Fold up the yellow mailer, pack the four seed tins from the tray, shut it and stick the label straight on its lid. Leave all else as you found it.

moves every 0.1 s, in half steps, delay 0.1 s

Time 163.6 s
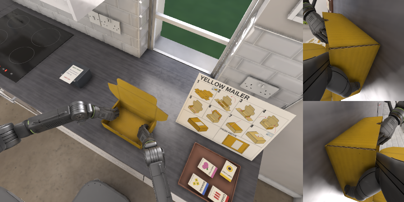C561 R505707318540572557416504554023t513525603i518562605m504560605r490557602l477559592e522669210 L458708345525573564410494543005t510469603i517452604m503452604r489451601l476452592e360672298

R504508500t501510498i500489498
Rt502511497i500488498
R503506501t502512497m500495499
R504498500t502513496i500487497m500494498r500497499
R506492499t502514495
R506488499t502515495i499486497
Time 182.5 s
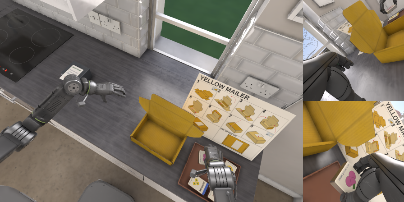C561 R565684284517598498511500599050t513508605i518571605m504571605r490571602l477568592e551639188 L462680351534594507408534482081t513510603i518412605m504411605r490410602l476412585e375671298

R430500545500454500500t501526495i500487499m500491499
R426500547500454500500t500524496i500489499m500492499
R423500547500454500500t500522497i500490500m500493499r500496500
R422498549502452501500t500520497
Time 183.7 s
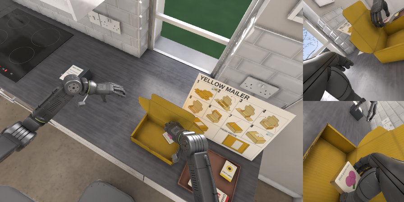C561 R528685309514598511434501575051t513508604i518572605m503571606r489571602l477568592e545652217 L462680351534594507408534482081t513510603i518412605m504411605r490410602l476412585e374671298

R424502549502454501500
R430518545502458501500t500523496i500489499m500492498
R440534538502464501500t500522497
R459530525500474500500
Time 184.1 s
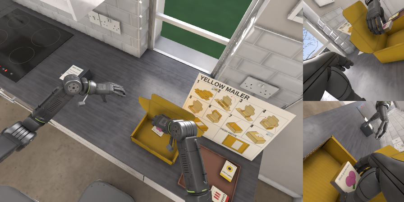C561 R516687318510599514417500555051t513508604i518572605m503571605r489571602l477568592e539654229 L462680351534594507408534482081t513510603i518412605m504411605r490410602l476412585e374671298

hold
R492504501
Rt500525496
Rt500526495i499488499
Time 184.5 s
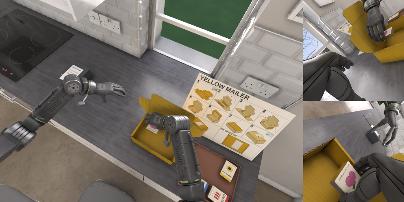C561 R512691321508599515412500548051t513508605i518571605m503571605r489571602l477568592e537655232 L462680351534594507408534482081t513510603i518412605m504411605r490410602l476412585e374671298

hold
Rt500527495
Rm501492499r501495499
R500498497
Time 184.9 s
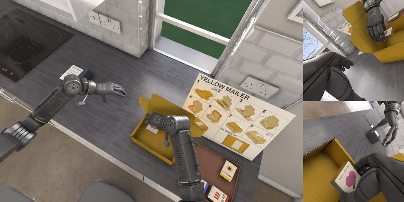C561 R512691321508599515412500548051t513508605i517571605m503571605r489571602l477568592e537655232 L462680351534594507408534482081t513510603i518412605m504411605r490410602l476412585e374671298

Rt500525495
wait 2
Rt500524496i500489499
hold
Rt499523497i500490500r500496500
Rt499522497m500493500
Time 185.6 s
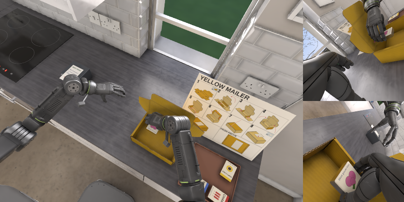C561 R512691320508599515412500548051t513508604i517571605m504571605r490571602l477568592e537655232 L462680351534594507408534482081t513510603i518412605m504411605r490410602l476412585e374671298

hold
Rm500492499
Rt500525495i500488499
Rt501527495i500487499m500491498
Rt501528495
Rr500495500
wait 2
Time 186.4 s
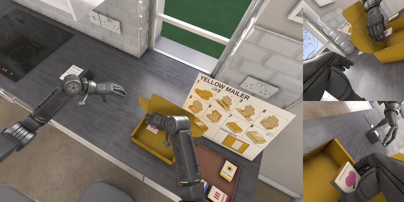C561 R512691320508599515412500548051t512508605i517571605m504571605r489571602l477568592e537655232 L462680351534594507408534482081t513510603i518412605m504411605r490410602l476412585e374671298

Rt501526495
hold
hold
R491514486500504500500
R482530474502508501500
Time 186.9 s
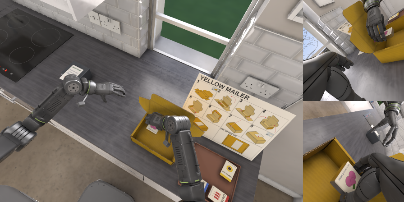C561 R512691320508599515412500548050t513508605i517571605m504571605r489571602l477568592e538656232 L462680351534594507408534482081t513510603i518412605m504411605r490410602l476412585e374671298

R485552474
R490564483t500525496i500488499m500492499
R496572492500502500500
R497570498
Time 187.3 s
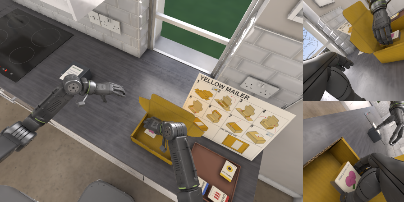C561 R510699317508599515414499551051t513508605i517571605m503571605r489571602l477568592e536660227 L462680351534594507408534482081t513510603i518412605m504411605r490410602l476412585e374671298

R498556499t500524496
R500538497
R498520496
hold
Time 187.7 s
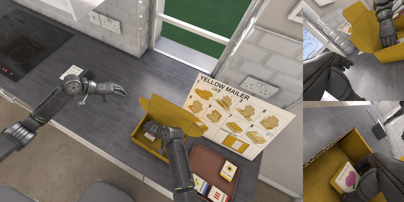C561 R510709317509599515414500552051t513508605i517571605m503571605r489571602l477568592e534662227 L462680351534594507408534482081t513510603i518412605m504411605r490410602l476412585e374671298

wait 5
R498502499t500521497i500490499m501493499r501496499
Rt500509500i500496500m500497500r500498500
R498500499t500499500i500501500m500501500r500501500
R498490499t500499500l500501500
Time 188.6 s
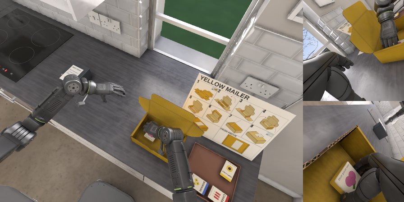C561 R510709317509598515414500552053t512506605i517572605m503572606r489571602l477568592e534663227 L462680351534594507408534482081t513510603i518412605m504411605r490410602l476412585e374671298

R500458500t500499500i500502500m500502500r500502500l500503500
R501422498t500499500i500502500m500503500r500503500
R505396494501504498500t500496500i500505500m500505500r500505500l500505500
R509390484501508498500t500490500i500510500m500509500r500509500l500511497
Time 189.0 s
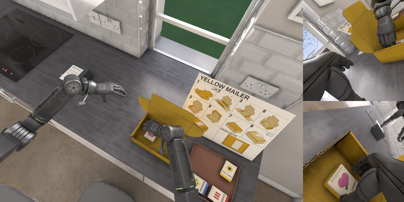C561 R510699317509598515415500552058t513504605i517575605m503575606r489575602l477572592e537659227 L462680351534594507408534482081t513510603i518412605m504411605r490410602l476412585e374671298

R525406466501520498500t500488500i500510500m500511500r500512500l500513495
R544430448501532496500r500508500
R557458433502540494500
R563478427502544494500
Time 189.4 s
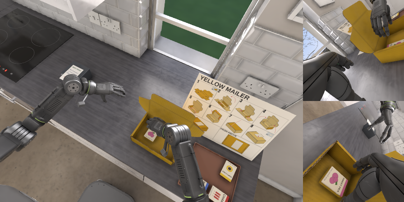C561 R516686310514598514424501565080t512493604i517585605m503586606r489585602l477584587e543655219 L462680351534594507408534482081t513510603i518412605m504411605r490410602l476412585e374671298

R563492425502546494500e533470405
R563496425502546494500
R563498427503546492500
R563498427503546492500
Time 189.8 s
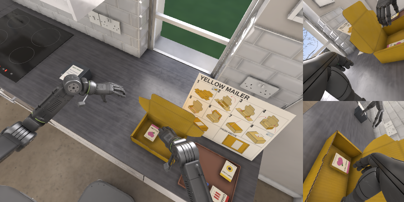C561 R528685297521597511444502583081t513492604i517585605m503586606r489585602l477585587e548649202 L462680351534594507408534482081t513510603i518412605m504411605r490410602l476412585e374671298

R563498427503546492500
R563498425502546494500
R563498425502546494500
R565498426502546494500
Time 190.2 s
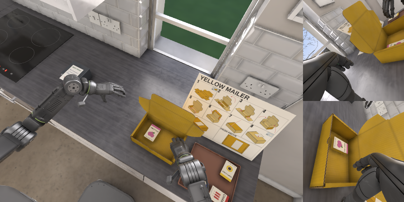C561 R539685285527596506469502595081t513492604i517585605m503586606r489585602l477585587e551640187 L462680351534594507408534482081t513510603i518412605m504411605r490410602l476412585e375671298

R563498427503548492500
R562498429503548492500
R557496433502546494500
R555496436502546494500
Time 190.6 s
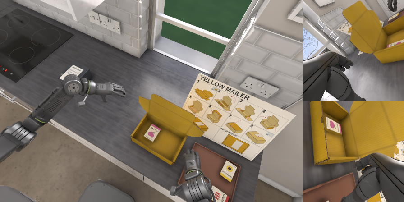C561 R550685273531595500496501600081t513492604i517585605m503586606r489585602l477585587e552626178 L462680351534594507408534482081t513510603i518412605m504411605r490410602l476412585e375671298

R549496444502546494500
R541496451501548496500
R531496461500548497500
R523496469500548497500
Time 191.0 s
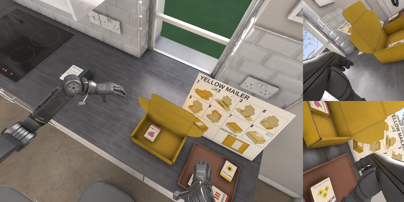C561 R558684264533594492524500597081t513492604i517585605m503586606r489585602l477585587e552615176 L462680351534594507408534482081t513510603i518412605m504411605r490410602l476412585e375671298

R515500479500548497500
R511508486501546498500
R506536489500540500500
R503560492500530500500
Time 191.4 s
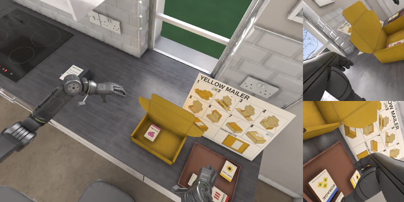C561 R561686261530594484549500587081t513492604i517585605m503586606r489585602l477585587e552622176 L462680351534594507408534482081t513510603i518412605m504411605r490410602l476412585e375671298

R499556494498518499500
hold
hold
hold
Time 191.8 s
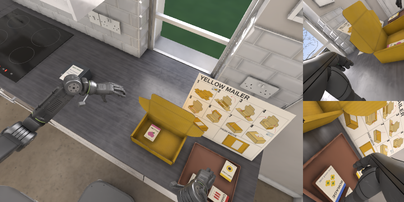C561 R561694260529594481556500583081t513492604i517585605m503586606r489585602l477585587e550631177 L462680351534594507408534482081t513510603i518412605m504411605r490410602l476412585e375671298

hold
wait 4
R498532499t500505501i500498500m500497500r501497500l500486505
R500564500502502501500t500510501i500492500m500492500r501491500l500485505
R500580497t500513500i500489500m500489500r500488500
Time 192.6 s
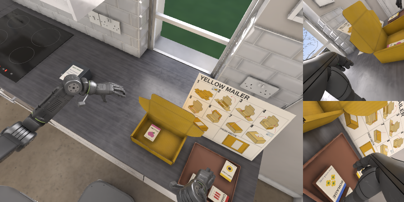C561 R561696260529594481555500583076t513495605i517583606m503584606r489584602l477578590e549635178 L462680351534594507408534482081t513510603i518412605m504411605r490410602l476412585e375671298

R498570499i500490500m500489500r500488500
R497548498t500509500i500490500m500489500r500495500
R497528498t500503500i500498500m500498500r500496500l500501500
R498514499t501515499i500494499m500497499r500496500l500499500
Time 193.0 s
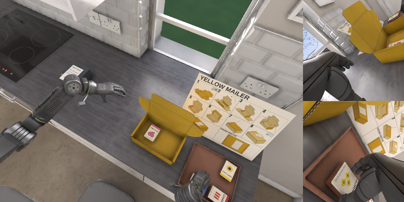C561 R561707260528594481556500583053t512506605i517571606m503571606r490572602l477570592e547641178 L462680351534594507408534482081t513510603i518412605m504411605r490410602l476412585e375671298

R498506499t502528496i500487499m500494499l500499500
Rt503533493i500483498m500491498
Ri500483498
Rt504533492i500480497m500488498r500496500l500498500
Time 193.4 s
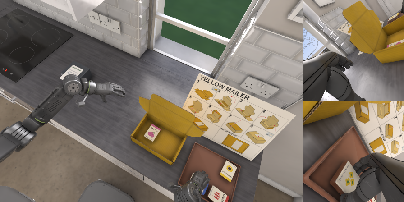C561 R561708260528594481556500583050t512509605i517571605m503572605r489568602l477568592e547642178 L462680351534594507408534482081t513510603i518412605m504411605r490410602l476412585e375671298

hold
R498490499t503531492i500481497
R498472499t503529494i500483498m501490499r500496500
R500432497t502525495i500485499m501491499
R498396499501498498500t501522496i500487499m500492499
R496382499501488498500t500520497i500489499m500493499r500498499
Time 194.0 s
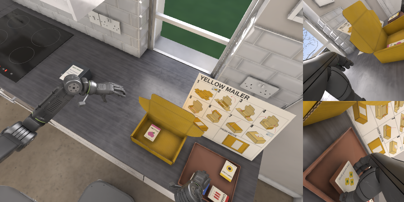C561 R561702260528594481556500583050t514508605i517572605m504572605r489567602l477567592e549635177 L462680351534594507408534482081t513510603i518412605m504411605r490410602l476412585e375671298

R493390502500476500500t499518498
R491422506500464500500t499517498m500494499
R488456509500458500500
R485480514500454500500t500522497i500488499m500493499
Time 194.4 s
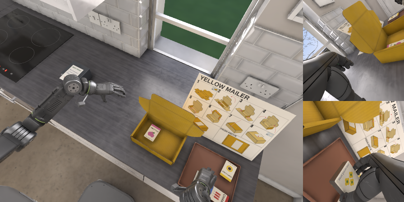C561 R560686261531594486544499590051t513508605i517571605m503571605r489567602l477567592e552618176 L462680351534594507408534482081t513510603i518412605m504411605r490410602l476412585e375671298

R481492519500452500500t501526496i500486499m500492499
R477498525500452500500t501527495i500485499
R472500531500452500500
R466500539500452500500r501497500
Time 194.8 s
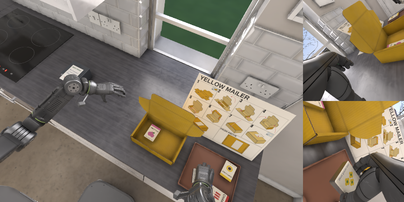C561 R558685265534594494517500599051t513508605i518571605m503571605r489567602l477567592e552616176 L462680351534594507408534482081t513510603i518412605m504411605r490410602l476412585e375671298

R462500544500452500500
R459500549500452500500
R456498552500452500500
R454498556503452500500
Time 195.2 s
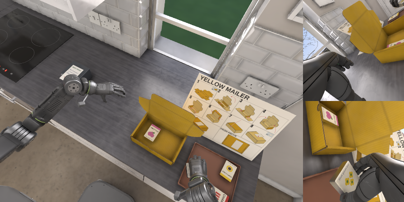C561 R552685273534594503489500599050t513508605i518571605m503572605r490568602l477567592e552626178 L462680351534594507408534482081t513510603i518412605m504411605r490410602l476412585e375671298

R456498557503452500500t500525496
R456498557501452498500
R456500557500452500500
R455500558500452500500t500524496i499486499m501492499
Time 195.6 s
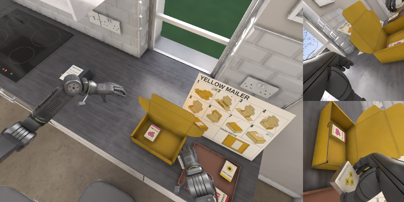C561 R544685283532594513462500593051t513508605i518571605m503572605r490568602l477567592e551637185 L462680351534594507408534482081t513510603i518412605m504411605r490410602l476412585e375671298

R455498558500452500500
R455498558501452498500
R456498557501452498500
R456500557503452500500t501525495
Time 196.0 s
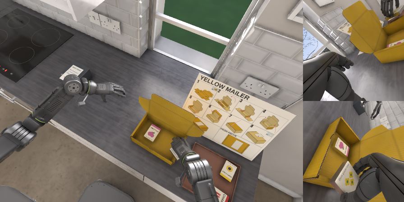C561 R537685294527594521438500578051t512508605i517571606m504572605r490568602l477567592e550645195 L462680351534594507408534482081t513510603i518412605m504411605r490410602l476412585e375671298

R456504557502452501500
R459520552500456500500
R464532546500462500500
R473528530501474498500
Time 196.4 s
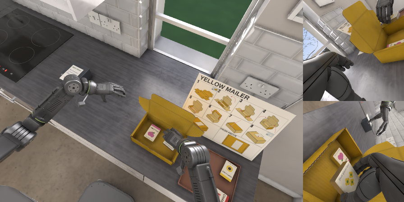C561 R530687304520594528419500559051t513508604i517571606m504572605r490568602l477567592e547651207 L462680351534594507408534482081t513510603i518412605m504411605r490410602l476412585e374671298

R485516514
Rt501524496
hold
Rt501523497m500492499r500497500
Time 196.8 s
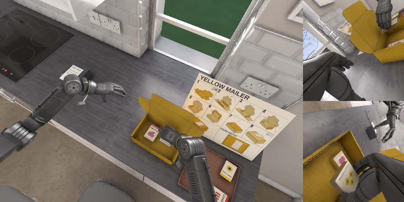C561 R528690307518594530414500551051t513508604i517571606m504572605r490568602l477567592e546652210 L462680351534594507408534482081t513510603i518412605m504411605r490410602l476412585e374671298

hold
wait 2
Rt501525495
Rt502528494i500485498m500491498
Ri500484498r500497499
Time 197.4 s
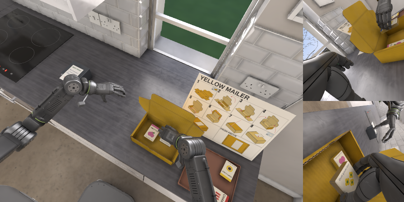C561 R528690307518594530414500552051t513508605i517571606m504572605r490567602l477567592e546652210 L462680351534594507408534482081t513510603i518412605m504411605r490410602l476412585e374671298

Rt502529494
Rt501527495
Rt500526495i500485498
Rt500524496i500486499m500492499
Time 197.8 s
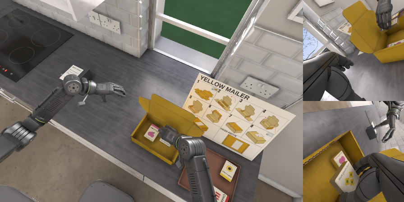C561 R528690307518594530414500552050t513508605i517571605m503571605r490567602l477567592e546652210 L462680351534594507408534482081t513510603i518412605m504411605r490410602l476412585e374671298

Rt500522497i500487499m500493499r500498500
Rt500521497i500488499
R498504499t500520497
R498530499t500521497
R497560498499500502500t500524496i499487499
R498580496t500525496i499486499m500492499
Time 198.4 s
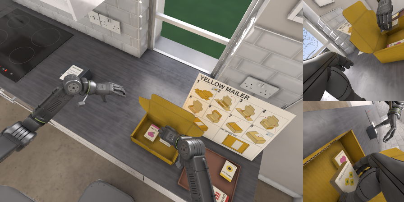C561 R528695307518594530414500552051t513508604i517571605m503571605r490567602l477567592e545654210 L462680351534594507408534482081t513510603i518412605m504411605r490410602l476412585e374671298

R498584496t500526496i500485499
R498568496t501526495i500485498r501497500
R495550496
R497528498
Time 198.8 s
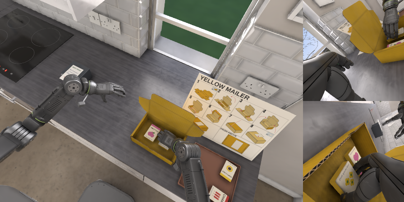C561 R528707306517594529414499552050t512508604i517571605m503572605r490567602l477567592e542658210 L462680351534594507408534482081t513510603i518412605m504411605r490410602l476412585e374671298

hold
Rt501525496
Rt501524496i500486499
hold
Rt501523497i500487499
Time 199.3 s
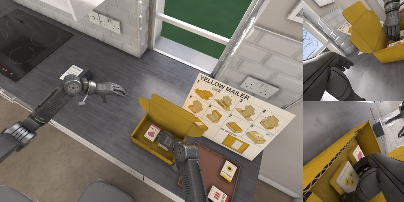C561 R527709306517594529414500552052t512507605i517571605m503572605r490567602l477567592e541659210 L462680351534594507408534482081t513510603i518412605m504411605r490410602l476412585e375671298

Rt501522497m500493499
Rr500498500
hold
Rt500517498i500490499m500494499
R498502499t500505500i500497500m500498500r500499500
R498504499t500499500i500501500m500501500r500501500l500501500
R498500499t500499500i500502500m500502500r500502500l500502500
R500488497t500499500i500502500m500502500r500503500l500503500
R500456500t500498500i500502500m500503500r500504500l500503500
R501420498t500493500i500506500m500506500r500509500l500505500
R503396492500504500500t500489500i500511500m500511500r500512500l500510497
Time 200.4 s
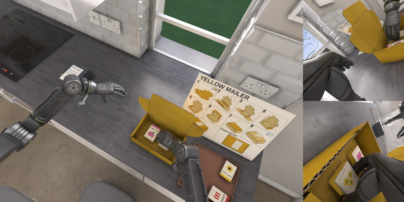C561 R527705306517594529414500552057t512505605i517574605m503575605r490571602l477571592e543657210 L462680351534594507408534482081t513510603i518412605m504411605r490410602l476412585e375671298

R511392481501510498500t500489500m500510500r500514500l500511496
R528410461502522497500i500506500r500509500l500510496
R546436444505534494500
R557464430505542494500
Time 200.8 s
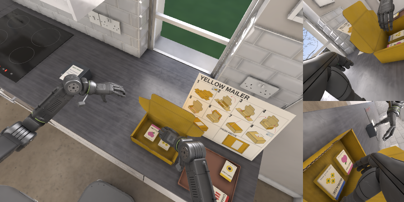C561 R531689303521593529419500558080t512493604i518586605m503586606r489585602l477584588e548650203 L462680351534594507408534482081t513510603i518412605m504411605r490410602l476412585e374671298

R560482425506544492500
R561492423506544492500
R560496425504544491500
R560498425504546491500
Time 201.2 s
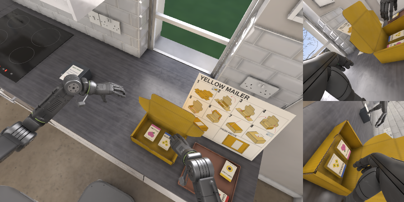C561 R542685290532591525437501577081t512492604i518586605m503586606r489586602l477585587e551639187 L462680351534594507408534482081t513510603i518412605m504411605r490410602l476412585e375671298

R560498425504546491500
R559496427506546492500
R557496430505546494500
R553496435505546494500
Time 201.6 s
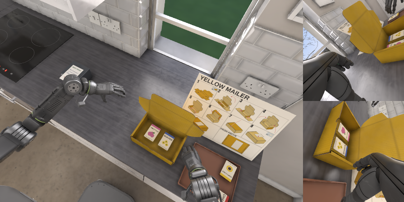C561 R553685277543589517460501592081t512492604i518586605m503586606r489586602l477585587e552624177 L462680351534594507408534482081t513510603i518412605m504411605r490410602l476412585e375671298

R551496438502546494500
R549496444501546496500
R549496447501546496500
R547496450502548497500
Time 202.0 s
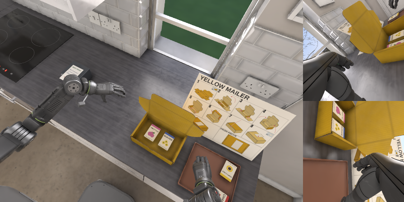C561 R562685267548587506486501599081t512492604i518586605m503586606r489586602l477585587e552610176 L462680351534594507408534482081t513510603i518412605m504411605r490410602l476412585e375671298

R544496453502548497500
R543496455501548498500
R542498456500548500500
R542498459500548500500
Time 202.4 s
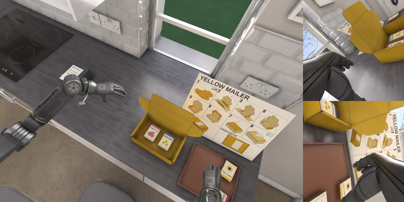C561 R570685259549587493513500599081t512492604i518586605m503586606r489586602l477585587e552606175 L462680351534594507408534482081t513510603i518412605m504411605r490410602l476412585e375671298

R542500459498548499500
R540504460498546499500
R538512461498546499500
R533538465498540499500
